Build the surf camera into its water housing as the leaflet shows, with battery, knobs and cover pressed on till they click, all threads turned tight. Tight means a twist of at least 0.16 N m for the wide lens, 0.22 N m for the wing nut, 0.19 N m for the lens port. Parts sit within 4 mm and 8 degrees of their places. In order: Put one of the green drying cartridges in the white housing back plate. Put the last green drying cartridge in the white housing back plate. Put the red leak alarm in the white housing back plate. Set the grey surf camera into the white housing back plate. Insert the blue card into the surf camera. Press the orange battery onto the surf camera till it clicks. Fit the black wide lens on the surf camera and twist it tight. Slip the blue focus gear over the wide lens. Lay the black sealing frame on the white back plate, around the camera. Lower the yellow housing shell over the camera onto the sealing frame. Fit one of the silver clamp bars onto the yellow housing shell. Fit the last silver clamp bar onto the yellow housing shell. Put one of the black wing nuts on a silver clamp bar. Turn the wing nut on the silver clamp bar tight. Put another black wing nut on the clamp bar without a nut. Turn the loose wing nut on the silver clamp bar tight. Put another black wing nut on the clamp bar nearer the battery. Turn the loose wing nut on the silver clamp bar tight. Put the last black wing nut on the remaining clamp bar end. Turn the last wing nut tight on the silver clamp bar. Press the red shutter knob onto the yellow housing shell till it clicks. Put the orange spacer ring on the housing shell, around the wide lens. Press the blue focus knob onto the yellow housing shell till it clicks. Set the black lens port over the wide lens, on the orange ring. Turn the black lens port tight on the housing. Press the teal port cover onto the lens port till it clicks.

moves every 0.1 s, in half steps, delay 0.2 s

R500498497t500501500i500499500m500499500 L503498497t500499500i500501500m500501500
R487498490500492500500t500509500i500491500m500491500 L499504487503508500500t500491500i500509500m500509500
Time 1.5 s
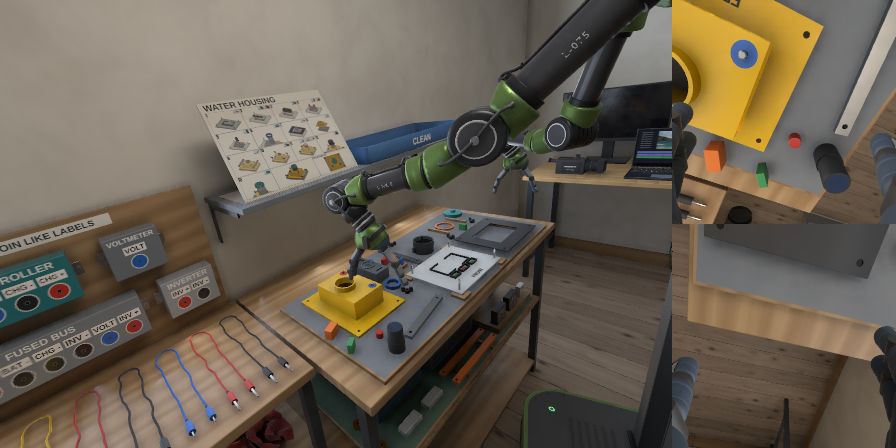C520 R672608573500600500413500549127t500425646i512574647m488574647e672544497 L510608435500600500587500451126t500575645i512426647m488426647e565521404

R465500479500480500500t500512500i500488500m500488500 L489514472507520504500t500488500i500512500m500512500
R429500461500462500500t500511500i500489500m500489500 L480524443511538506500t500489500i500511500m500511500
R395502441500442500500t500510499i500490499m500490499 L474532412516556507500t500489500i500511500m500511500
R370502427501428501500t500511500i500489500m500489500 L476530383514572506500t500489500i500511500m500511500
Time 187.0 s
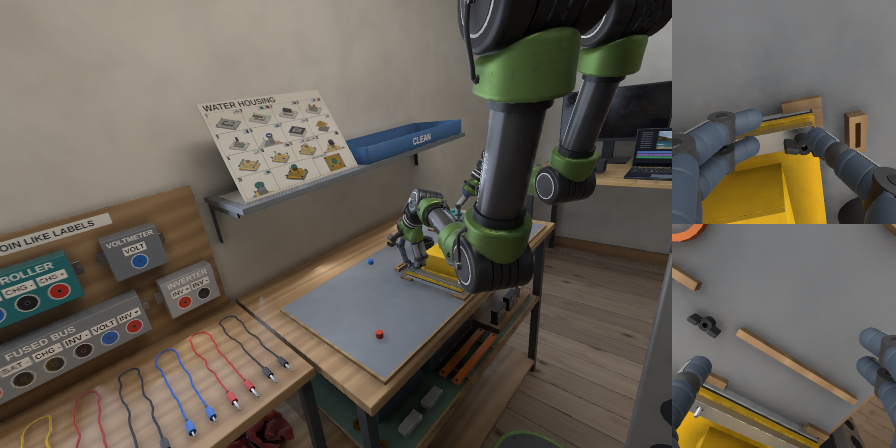C520 R617618538500600500599500485110t500436645i512563647m488563647e637567450 L540624475496600508456491589032t500525646i512476647m488475647e555569369

L509504531
L517500531
L527500521
L534498511
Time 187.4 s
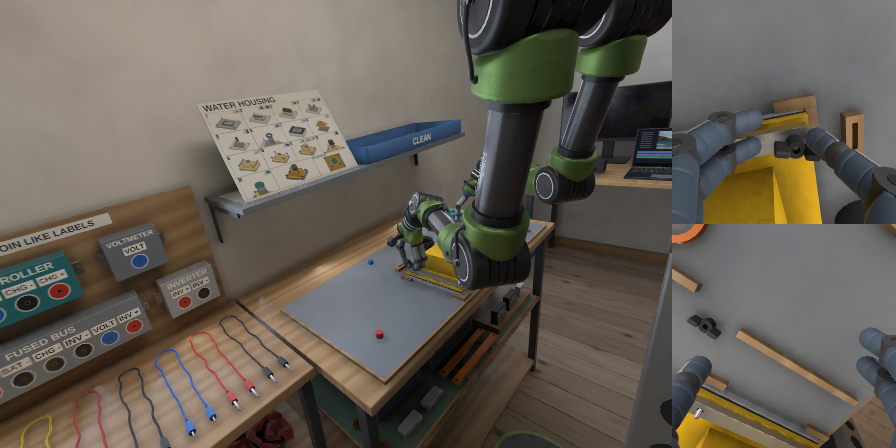C520 R617618539500600500599500485110t500436645i512563647m488563647e637567450 L541626479495600508456491589032t500525646i512476647m488476647e555568373

L537498500
L538498490
L532500476
L524500465
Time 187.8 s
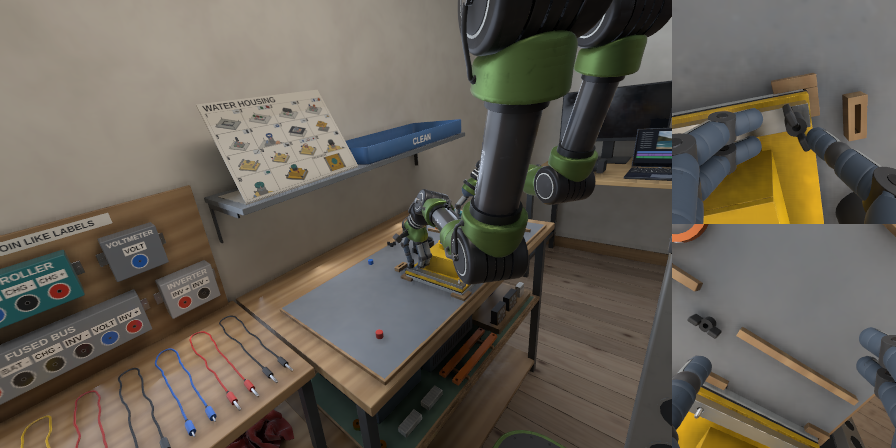C520 R617618539500600500599500485110t500436645i512563647m488563647e637567450 L546626481495600508455491589033t500526646i512476647m488476647e556568374

L511500458t500498499
L498500456t500497499
L483500460t500495499
L472500466
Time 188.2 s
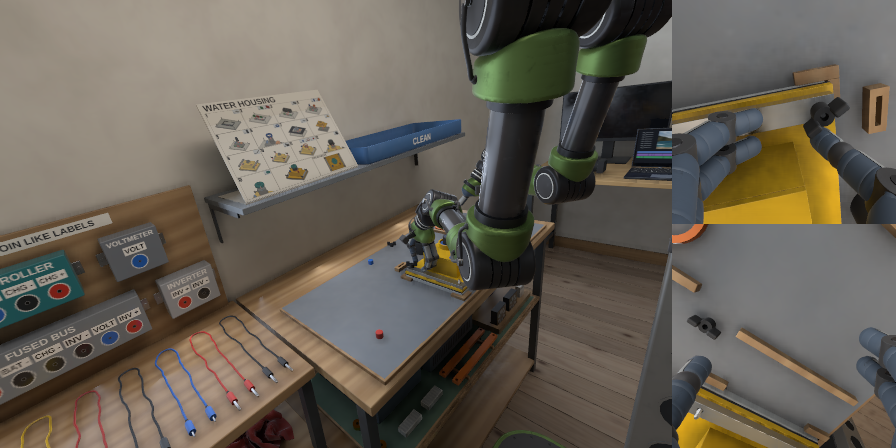C520 R617618539500600500599500485110t500436645i512563647m488563647e637567450 L549626476495600508456490589036t500529646i512476647m488476647e556569369

L460500477t500495499
L458500492t500496499
L459500507
L465500518t500501500
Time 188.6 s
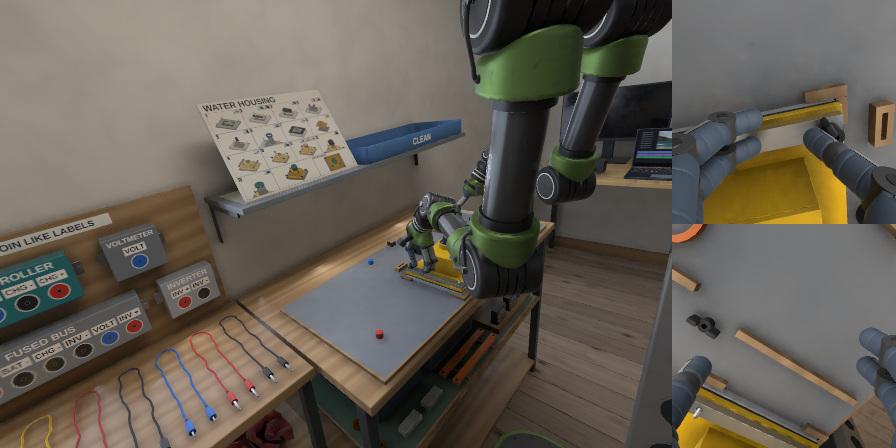C520 R617618539499600500599500485110t500436645i512563647m488563647e637567450 L545626472496600508456491589028t500522645i512476647m488476647e556569365

L476500530t500503501
L490500535t500505501
L504500535t500506502
L517498531t500507502
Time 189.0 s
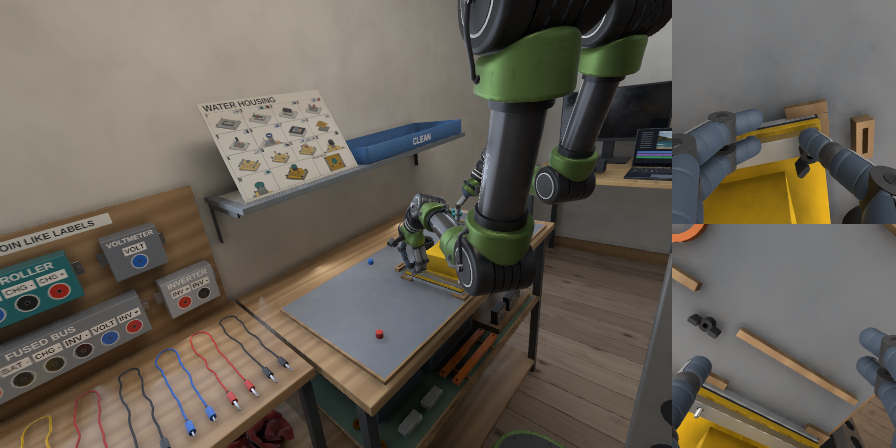C520 R617618539500600500599500485110t500436645i512563647m488563647e637567450 L540626476496600508456491589027t500520644i512476647m488476647e555569370

L528498523
L537498514t500505501
L540498500
L538500487
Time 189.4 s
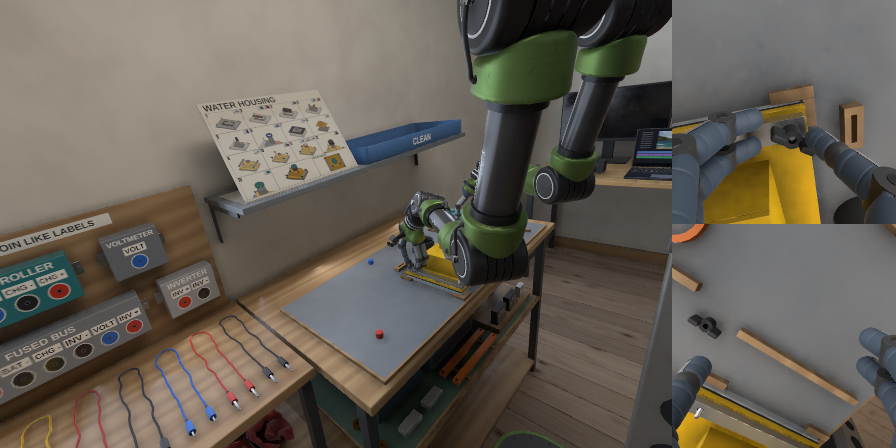C520 R617618539500600500599500485110t500436645i512563647m488563647e637567450 L543626481495600508455491589033t500526646i512476647m488476647e555568374

L531500474
L521500465t500498500
L508500460t500497499
L496500456t500495499
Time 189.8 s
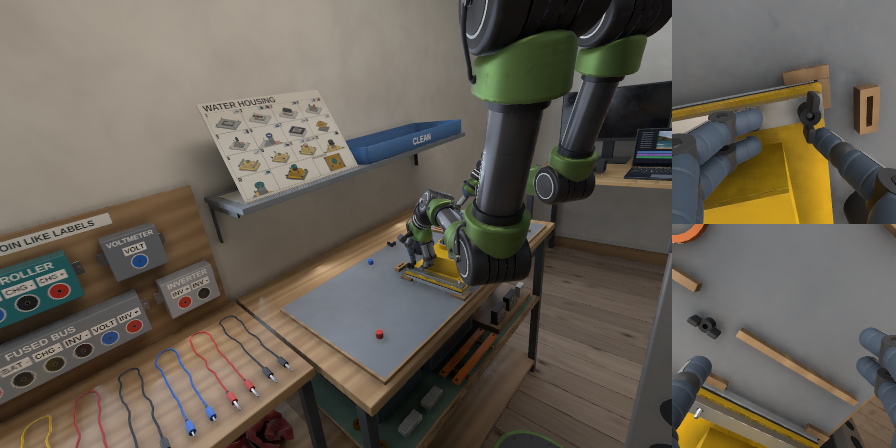C520 R617618539500600500599500485110t500436645i512563647m488563647e637567450 L549626479495600508456491589037t500530647i512476647m488476647e556568372

L482500462t500494499
L470500468t500493498
L459502479t500493498
L456500493t500495499
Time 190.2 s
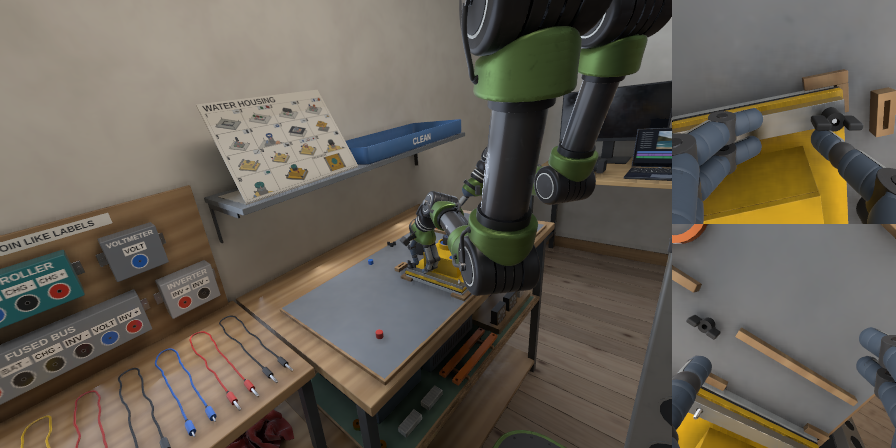C520 R617618539499600499599500485110t500436645i512563647m488563647e637567450 L548626473496600508456491589033t500527646i512476647m488476647e556569366

L459500507
L466500520t500501501
L479500518t500503501
Lt500505501
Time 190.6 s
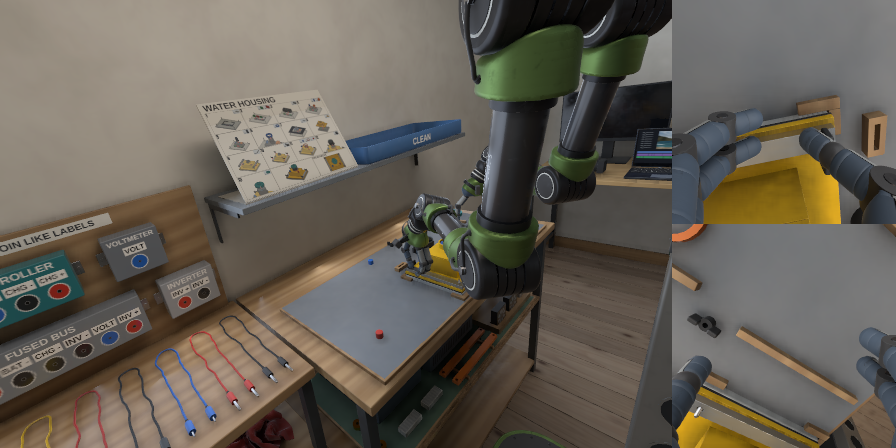C520 R616618538500600500599500485110t500436645i512563647m488563647e637567450 L542626473496600508456491589026t500520644i512476647m488476647e555569367

Lt500506501
Lt500506502
Lt500506502
Lt500506502
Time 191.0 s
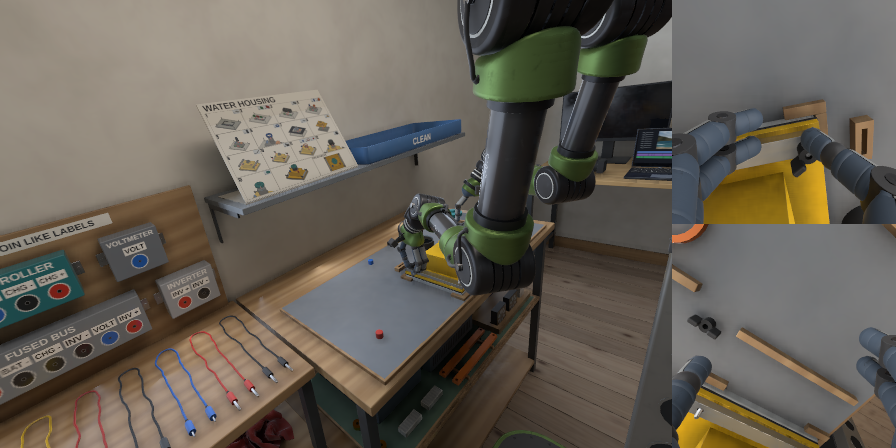C520 R617618539500600500599500485110t500436645i512563647m488563647e637567450 L541626475495600508456491589029t500522645i512476647m488476647e555569368

Lt500505501
hold
hold
L499498507t500503500
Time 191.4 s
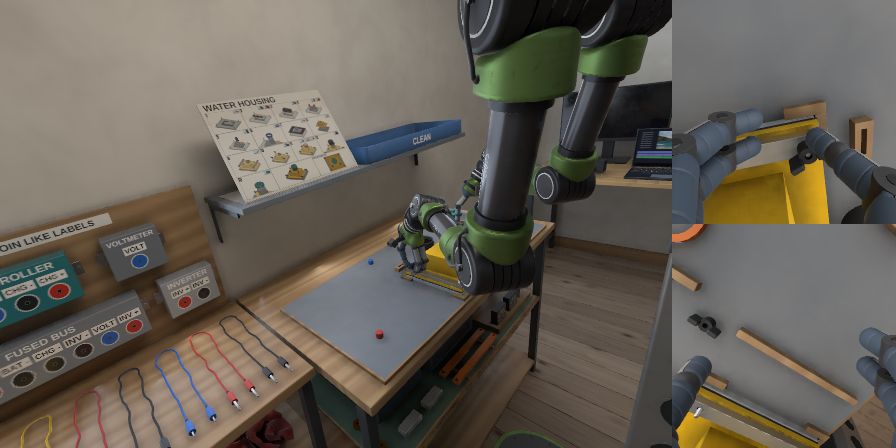C520 R617618539500600500599500485110t500436645i512563647m488563647e637567450 L540626475495600508456491589033t500526646i512476647m488476647e555569368

L499498518
L504498530
L516500532t500502500
L527498527
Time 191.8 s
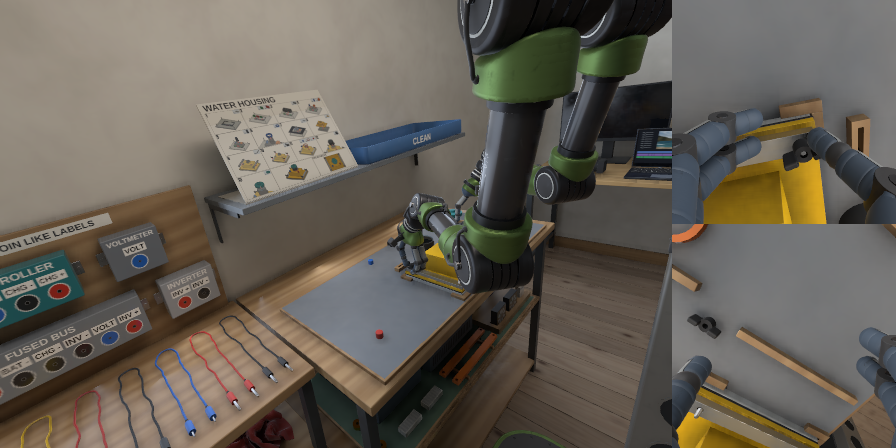C520 R617618539500600500599500485110t500436645i512563647m488563647e637567450 L540626477495600508456491589033t500527646i512476647m488476647e555568371

L535500515t500501500
L537498503
L537500489t500499500
L532500476
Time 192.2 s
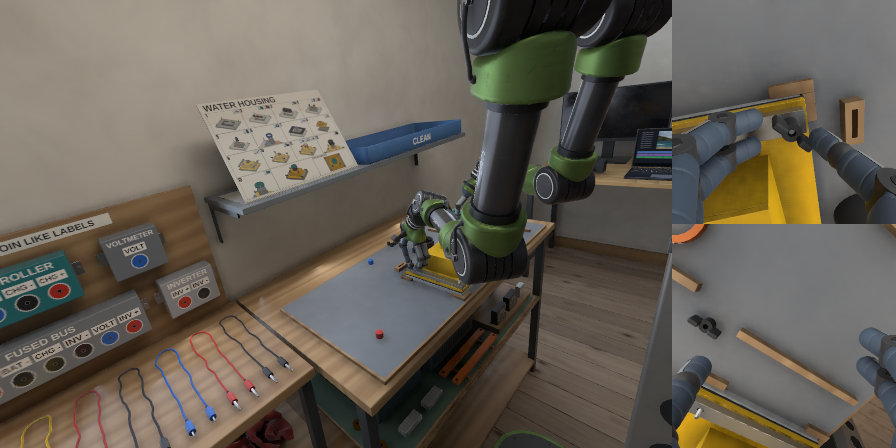C520 R617618539500600500599500485110t500436645i512563647m488563647e637567450 L545626481495600508455491589035t500528646i512476647m488476647e556567374

L523500466t500497500
L511500460
L500500458t500495499
L486500460t500494499
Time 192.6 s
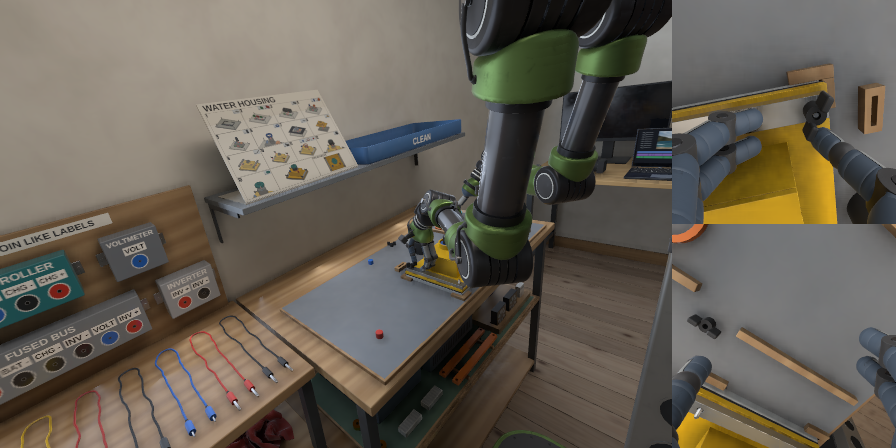C520 R617618539500600500599500485110t500436645i512563647m488563647e637567450 L549626477495600508456491589036t500530646i512476647m488476647e556568371

L473500465t500493499
L462500476t500493499
L458500489t500495499
L459500504
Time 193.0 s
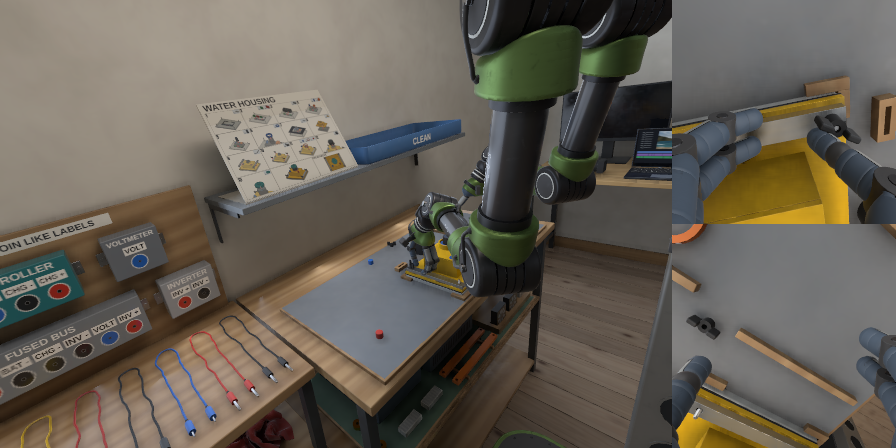C520 R617618539499600500599500485110t500436645i512563647m488563647e637567450 L547626472496600508456491589030t500523645i512476647m488476647e556569366

L462500518t500501500
L475500528t500503500
L487500535t500505501
L501500535t500506501
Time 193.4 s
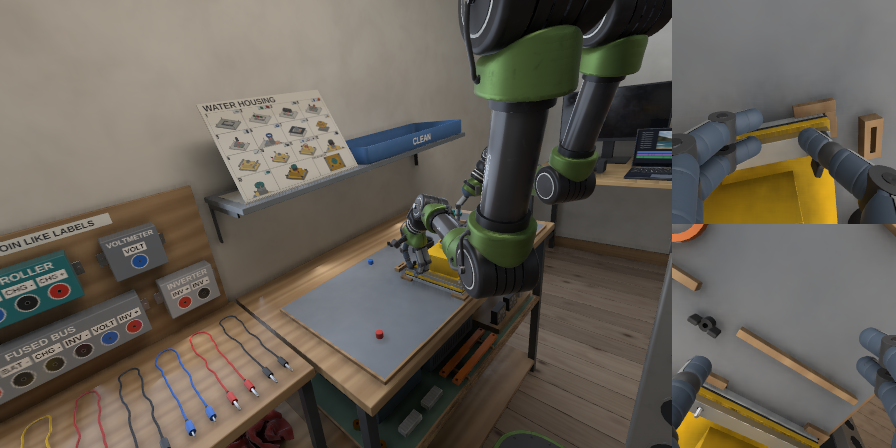C520 R617618539500600500599500485110t500436645i512563647m488563647e637567450 L541626474496600508456491589026t500519644i512476647m488476647e555569368

L514498534t500507502
L527498527t500507502
L535498515t500506501
L540498503
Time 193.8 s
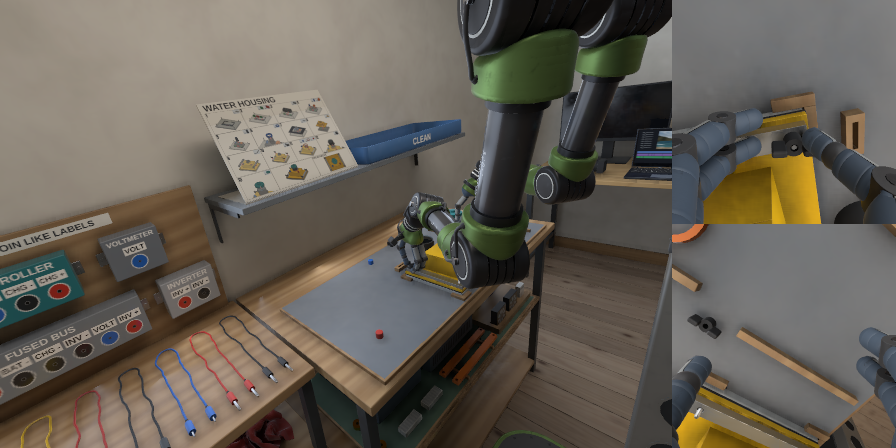C520 R617618539500600500599500485110t500436645i512563647m488563647e637567450 L542627480495600508456491589031t500524645i512476647m488476647e555568373

L540498489
L532500476
L523500466t500498500
L511500460t500497500
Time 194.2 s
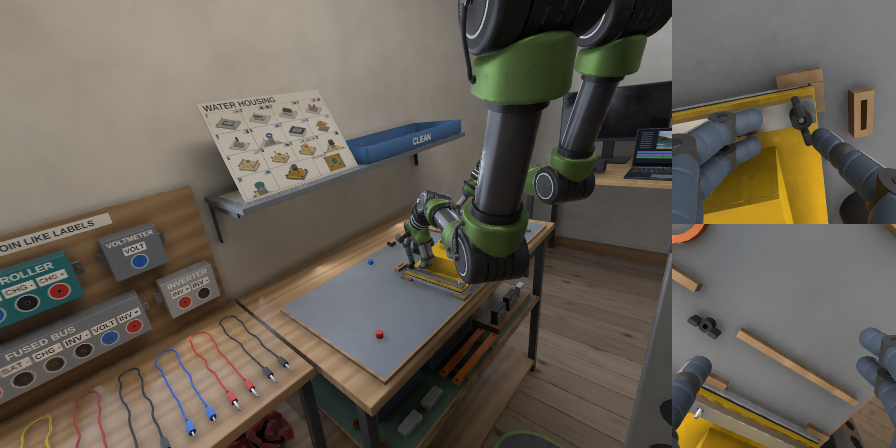C520 R617618539500600500599500485110t500436645i512563647m488563647e637567450 L548627480495600508455491589037t500530646i512476647m488476647e556568373

L498500459t500495500
L484500462t500493499
L472500466t500492499
L460502475t500492498
